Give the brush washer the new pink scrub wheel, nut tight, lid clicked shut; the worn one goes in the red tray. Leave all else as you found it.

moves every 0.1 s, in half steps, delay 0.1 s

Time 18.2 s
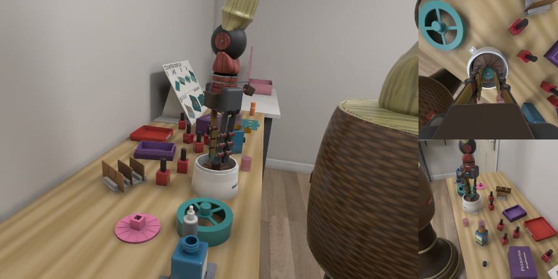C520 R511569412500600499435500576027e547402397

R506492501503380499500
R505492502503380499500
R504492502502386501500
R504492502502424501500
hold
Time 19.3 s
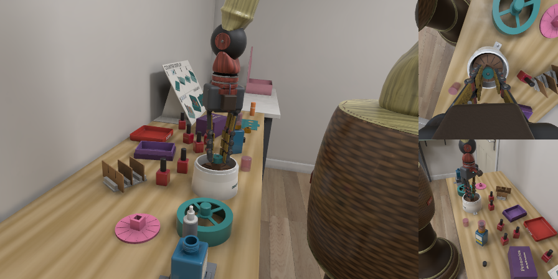C520 R512569412500600500405500470027e546402397

hold
hold
R502498501500526500500
R502498501498570499500
R502498501497606501500
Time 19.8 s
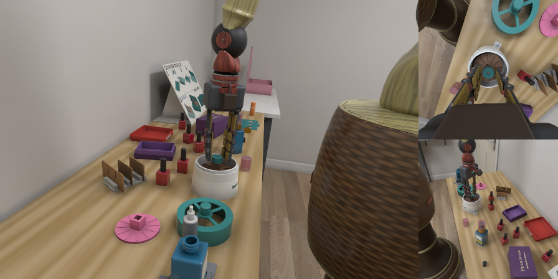C520 R512569412500600500403500475037e547402397

R502498501499618502500
R504496500500620500500
R504496500500620500500
R502498501499622502500
R502498501499620502500
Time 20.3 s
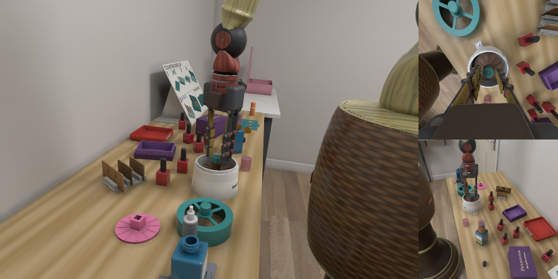C520 R512569412500600500425500566037e547402397

R502498501497620501500
R504496500497620501500
R504498500497620501500
R504498502500620500500
R502498501500620500500
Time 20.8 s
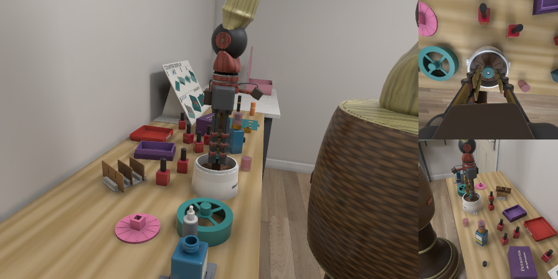C520 R512569412500600500520500598037e547402397

R502496501498622499500
R503496499497622501500
R503498499499620502500
R504498500499620502500
R504498500499620502500
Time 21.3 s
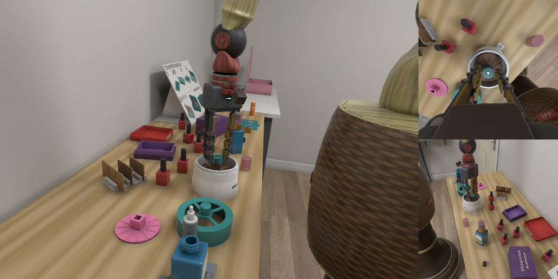C520 R512569412500600500595500532037e547402397

R502496501497620501500
R502498501498620499500
R502498501500620500500
R503498499500620500500
R503496499499620502500
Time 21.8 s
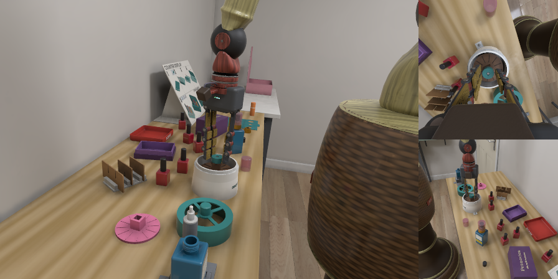C520 R512569413500600500576500434037e546402397

R502496501499620502500
R504498502499596502500
R502498501500552500500
R503498499500516500500
hold
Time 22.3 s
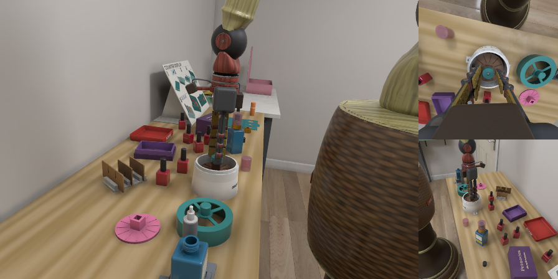C520 R512569412500600500501500400037e546402397

R504496500500498500463
hold
hold
hold
R502498501
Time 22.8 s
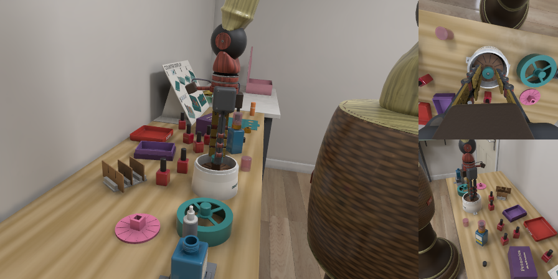C520 R512569412500600500500500400037e546402397

hold
hold
hold
hold
hold
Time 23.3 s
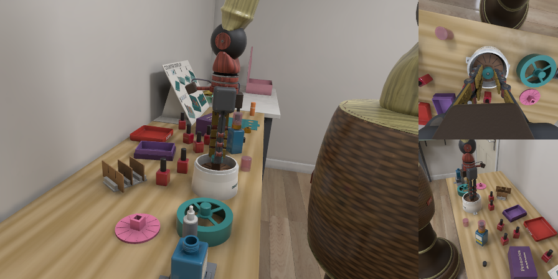C520 R512569412500600500501500400027e546402397

R502498501500476500500
R502496501500432500500
R502496501500396500500
R502496501502382501500
R502496501502380501500
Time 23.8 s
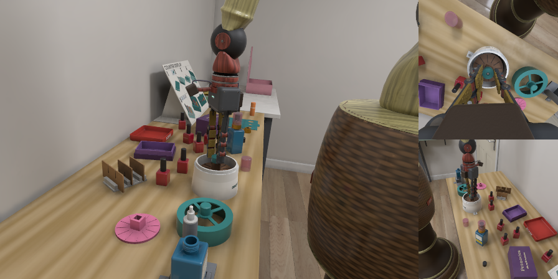C520 R512569412500600500539500408027e546402397

R502496501500378500500
R502496501500378500500
R502496501502380501500
R503496499502380501500
R503496499500380500500
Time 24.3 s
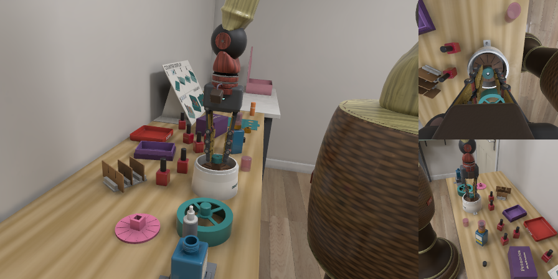C520 R512569413500600500599500487027e546402397

R503494499500378500500
R503494499500380500500
R503494499501380498500
R503494499503380499500
R503494497503378499500
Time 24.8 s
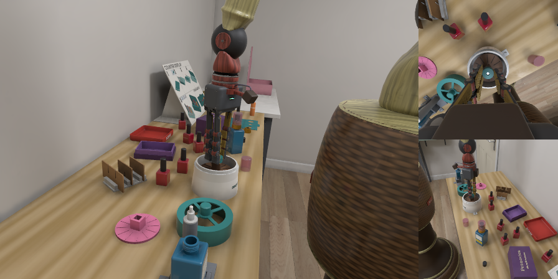C520 R512569413500600500561500579027e547402397

R503494497503378499500
R503494497501380498500
R505494498501380498500
R504494500502380501500
R504492500502378501500
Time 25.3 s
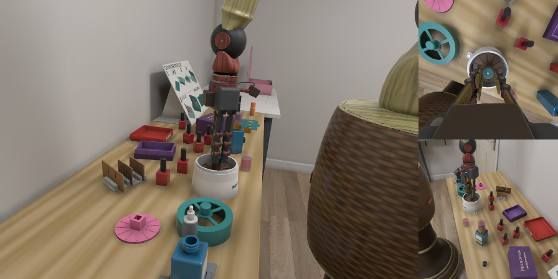C520 R511569413500600500462500593027e546402397

R504492500502378501500
R504492500503380499500
R504492500503380499500
R504492500502380501500
R504492500500404500500
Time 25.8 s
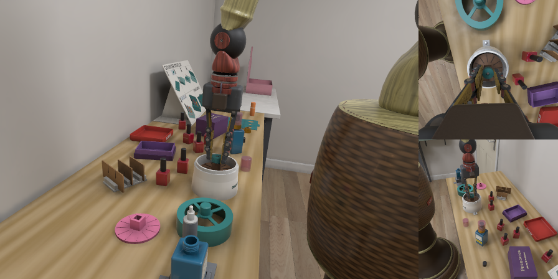C520 R511569412500600500401500514027e547402397

R504492500500448500500
hold
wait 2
R504492502500502500510
hold
hold
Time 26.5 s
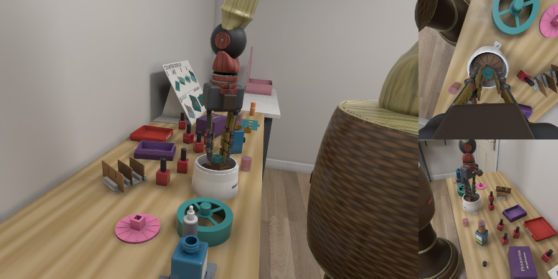C520 R511569412500600500405500470027e547402397

hold
hold
hold
R502498501500524500500
R503498499500568500500
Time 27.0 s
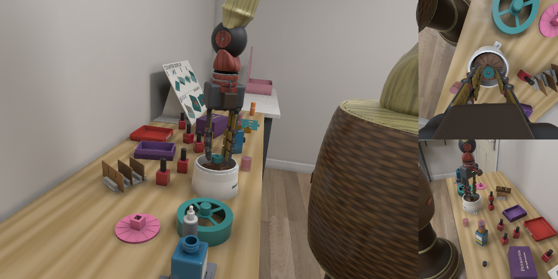C520 R512568412500600500404500471037e547401397

R503498499499604502500
R503498499499620502500
R504498502499622502500
R504498502498620499500
R504498500498620499500
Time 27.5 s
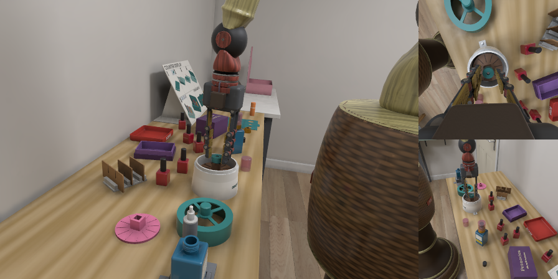C520 R512569412500600500413499550037e547401397

R502498501498620499500
R503498499499620502500
R502496501499620502500
R504496500499622502500
R504496502498622499500
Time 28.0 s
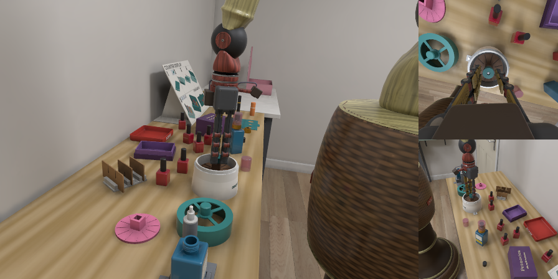C520 R512569412500600500499500600037e547402397

R503498499498620499500
R502498501499620502500
R502498501499620502500
R504496500499620502500
R503496499497620501500
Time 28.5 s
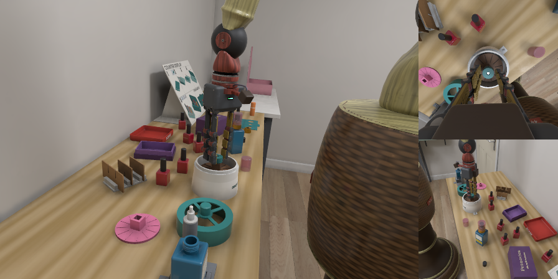C520 R512569412500600500586500551037e547402397

R503498499497620501500
R502498501498620499500
R504498502500620500500
R502498501500620500500
R503498499499622502500
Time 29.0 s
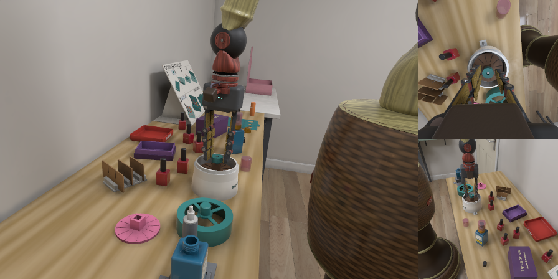C520 R512569412500600500588500452037e546402397

R503496499499622502500
R504496502499620502500
R502498501500594500500
R502498501500550500500
R503498499500516500500
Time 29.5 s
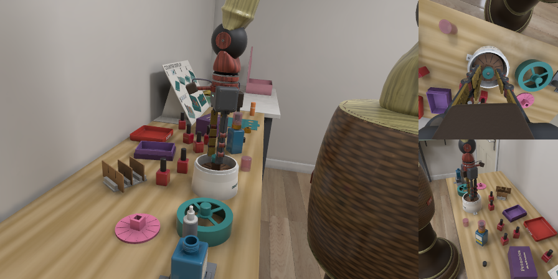C520 R512569412500600500507500400037e546402397

hold
R504496500500500500463
hold
hold
hold
